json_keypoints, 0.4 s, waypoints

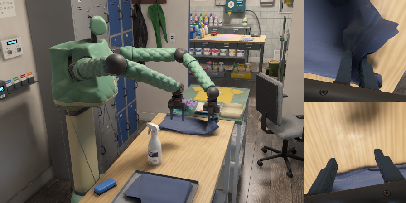R 727 -175 1032, 0 0 -100, -100 2 0, 64. L 905 70 932, -4 0 -100, 100 -2 -4, 13. Base. Camera 1237 -2026 1861, -32 88 -35, 94 33 -3
{"right": {"points": [727.4, -175.3, 1151.7, 769.4, -175.9, 1031.6, 685.2, -174.5, 1031.7]}, "left": {"points": [910.6, 69.7, 1051.7, 921.7, 69.3, 931.1, 889.1, 69.9, 932.5]}, "base": [0.0, 0.0, 0.000]}

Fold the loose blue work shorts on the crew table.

{"right": {"points": [727.8, -175.3, 1151.2, 769.9, -175.8, 1031.2, 685.6, -174.4, 1031.3]}, "left": {"points": [867.9, 70.7, 1088.2, 878.8, 70.1, 967.9, 851.3, 70.6, 968.6]}, "base": [0.1, 0.1, 0.000]}
